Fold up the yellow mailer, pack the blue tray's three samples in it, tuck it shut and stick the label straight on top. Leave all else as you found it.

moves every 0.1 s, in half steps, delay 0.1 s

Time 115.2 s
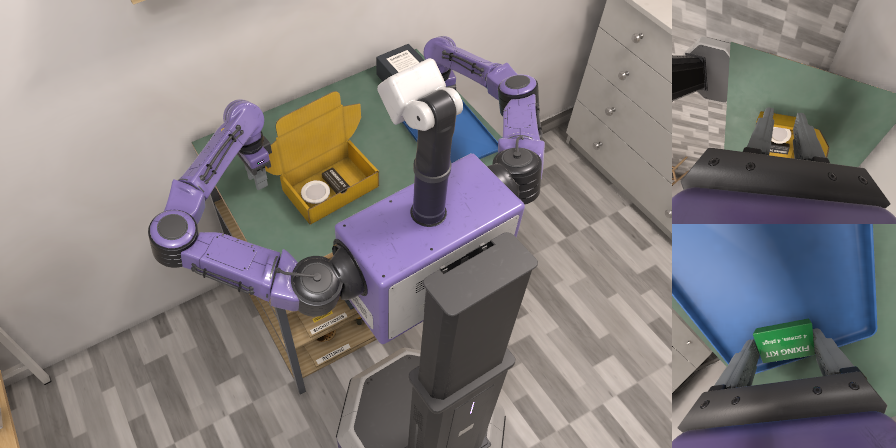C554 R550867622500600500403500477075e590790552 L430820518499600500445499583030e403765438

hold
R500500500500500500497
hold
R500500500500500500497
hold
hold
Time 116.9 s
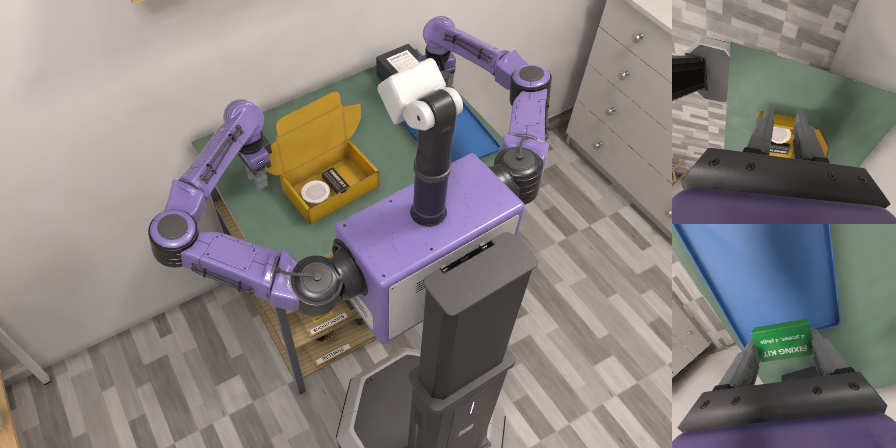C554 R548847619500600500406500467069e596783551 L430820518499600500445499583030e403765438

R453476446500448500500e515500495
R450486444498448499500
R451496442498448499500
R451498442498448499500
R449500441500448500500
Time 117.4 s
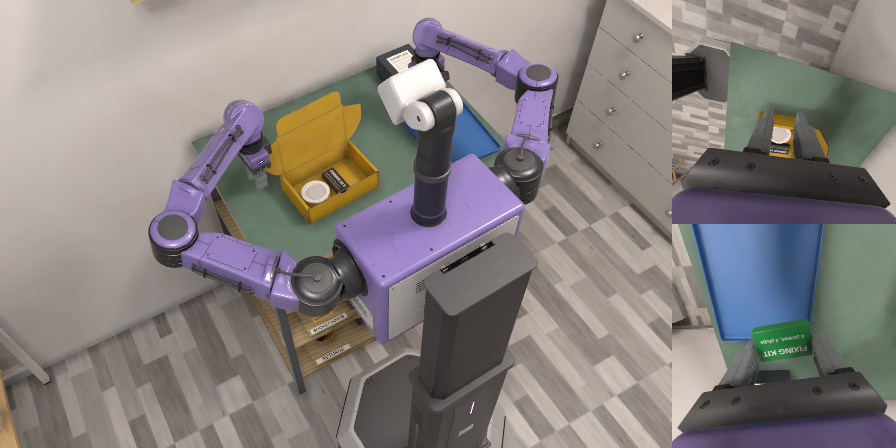C554 R538842608500600500425500434069e599782550 L430820518499600500445499583030e403766438

R449502441500448500500
R449502441500448500500
R449502441500448500500
R449502441500448500500e489512503
R449502441500448500500e489512503
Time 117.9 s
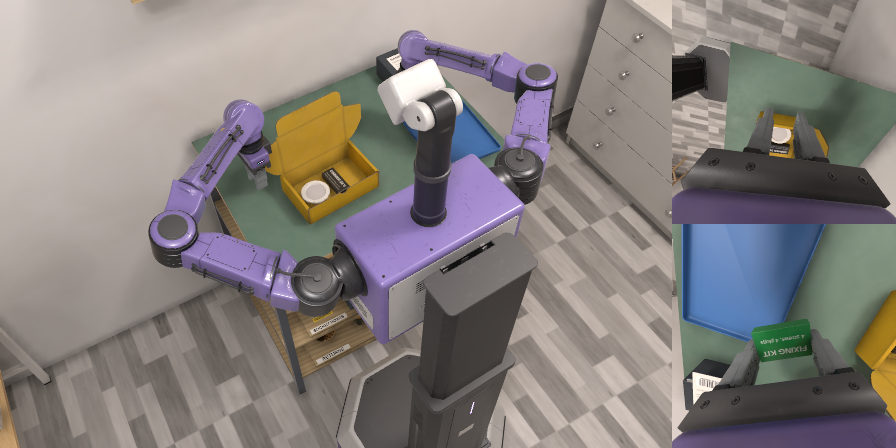C554 R528842597500600501453501412069e598782551 L430820518499600500445499583030e403765438

R449504441497450501500
R449504441497450501500
R448502443499450502500
R451502442500448500500
R449502441500448500500
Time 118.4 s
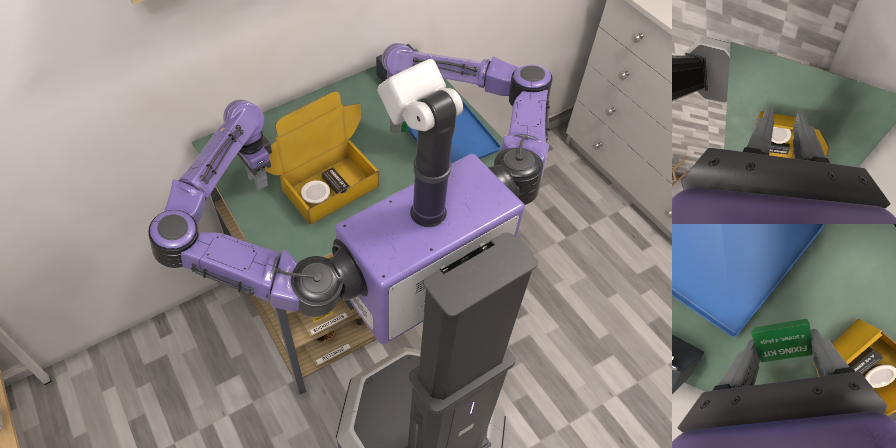C554 R518843585500600500486500401069e594783552 L430820518499600500445499583030e403766438

R449502441500448500500e471512506
R447502445500448500500
R447504445500448500500
R445504448500448500500
R443504447500448500500
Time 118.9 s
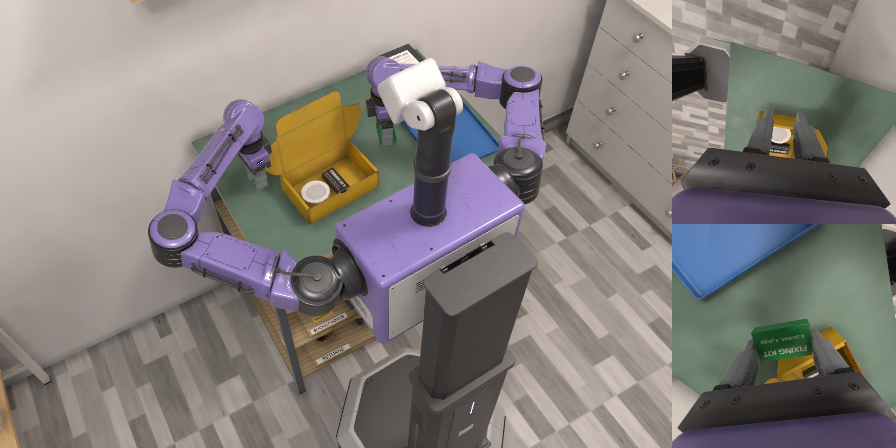C554 R509843575500600500519500402069e589785552 L430820518499600500445499583030e403765438

R442504449499448502500
R441506450499450502500e449514504
R439506454500462500500e450516502
R437508457500474500500
R434508458
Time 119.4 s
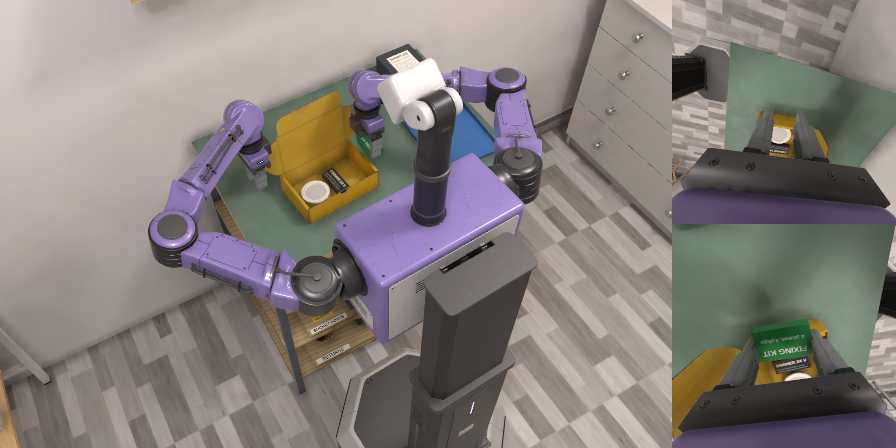C554 R496845564500600500552500415069e578787553 L430820518499600500445499583030e403766438

R437508462
R454504472
hold
hold
hold
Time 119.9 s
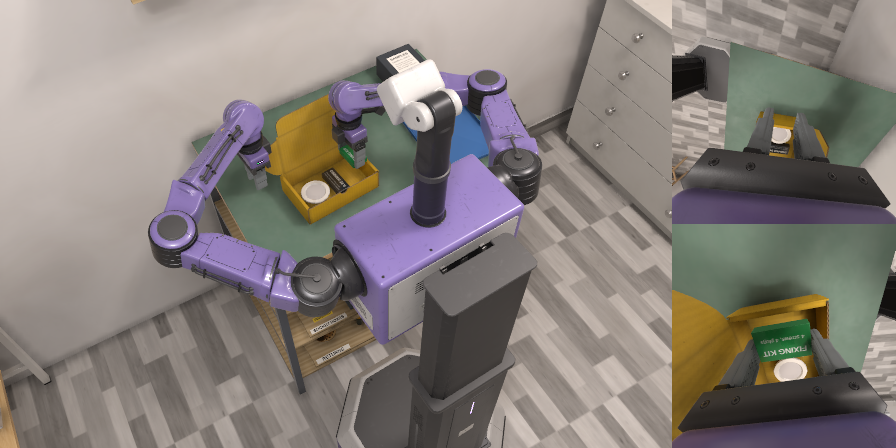C554 R487846559500600500556500417069e570787553 L430820518499600500445499583030e403766438

hold
R500500500
R500516500
R500542500e498528496
R501570498e497542493
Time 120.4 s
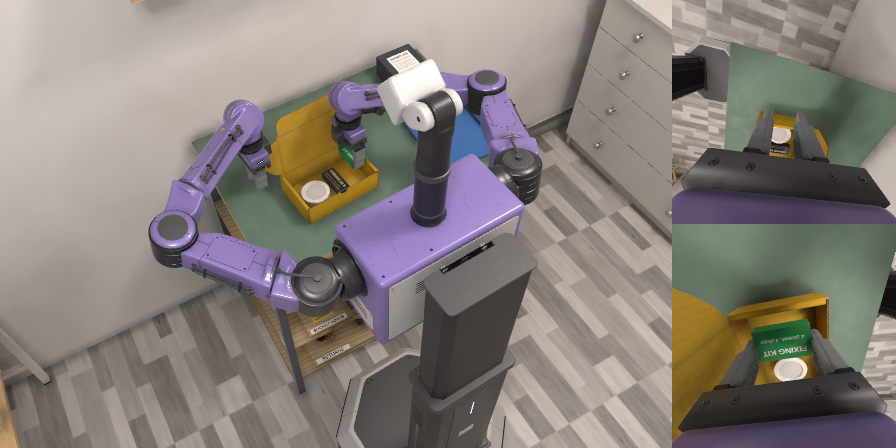C554 R486847559500600500555500417069e570788553 L430820518499600500445499583030e403766438

R501586498e498548492
R501584498e498542492
R500570500e495536492
R500552500
R500536500
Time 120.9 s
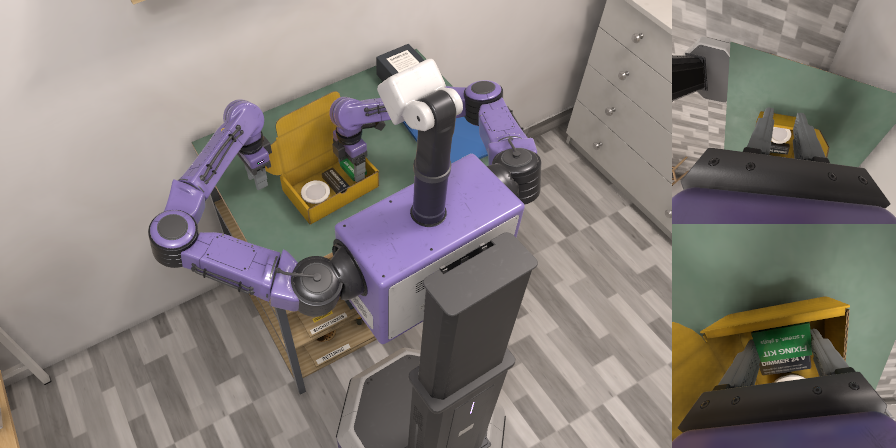C554 R486862558500600500555500417069e569796552 L430820518499600500445499583030e403766438

R500526500
R500518500
R500512500500500500508
hold
hold
